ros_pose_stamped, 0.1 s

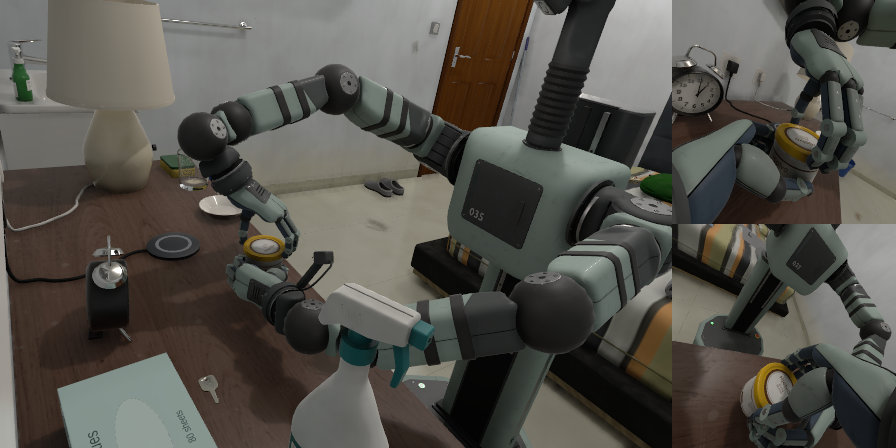R 526 -150 904, -6 -8 -99, -77 64 -1, 64, tips 12 3 106, 18 78 106, 3 82 105, -10 79 102. L 532 -138 865, -58 -77 -27, -78 62 -8, 55, tips 13 -6 105, 16 -74 105, 3 -73 105, -10 -72 102. Camera 837 438 1281, -55 -71 -44, -82 55 14
right_pose: {position: {x: 0.5265, y: -0.1497, z: 0.9037}, orientation: {x: 0.423, y: -0.905, z: 0.024, w: 0.046}}
right_gripper: {position: 0.0642}
right_thumb: {thumb_x: 0.0121, thumb_y: 0.0034, thumb_z: 0.1055}
right_index: {index_x: 0.0177, index_y: 0.0785, index_z: 0.1057}
right_middle: {middle_x: 0.0033, middle_y: 0.0819, middle_z: 0.1054}
right_ring: {ring_x: -0.0102, ring_y: 0.0791, ring_z: 0.1024}
left_pose: {position: {x: 0.5320, y: -0.1380, z: 0.8649}, orientation: {x: 0.327, y: -0.728, z: 0.291, w: 0.528}}
left_gripper: {position: 0.0547}
left_thumb: {thumb_x: 0.0135, thumb_y: -0.0065, thumb_z: 0.1046}
left_index: {index_x: 0.0165, index_y: -0.0744, index_z: 0.1051}
left_middle: {middle_x: 0.0031, middle_y: -0.0731, middle_z: 0.1051}
left_ring: {ring_x: -0.0102, ring_y: -0.0718, ring_z: 0.1024}

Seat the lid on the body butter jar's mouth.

right_pose: {position: {x: 0.5264, y: -0.1497, z: 0.8997}, orientation: {x: 0.421, y: -0.906, z: 0.023, w: 0.044}}
right_gripper: {position: 0.0492}
right_thumb: {thumb_x: 0.0131, thumb_y: 0.0234, thumb_z: 0.1046}
right_index: {index_x: 0.0169, index_y: 0.0654, index_z: 0.1063}
right_middle: {middle_x: 0.0035, middle_y: 0.0781, middle_z: 0.1055}
right_ring: {ring_x: -0.0099, ring_y: 0.0763, ring_z: 0.1021}
left_pose: {position: {x: 0.5319, y: -0.1379, z: 0.8654}, orientation: {x: 0.327, y: -0.728, z: 0.291, w: 0.528}}
left_gripper: {position: 0.0398}
left_thumb: {thumb_x: 0.0180, thumb_y: -0.0515, thumb_z: 0.0895}
left_index: {index_x: 0.0165, index_y: -0.0448, index_z: 0.1002}
left_middle: {middle_x: 0.0034, middle_y: -0.0567, middle_z: 0.1023}
left_ring: {ring_x: -0.0103, ring_y: -0.0662, ring_z: 0.1018}
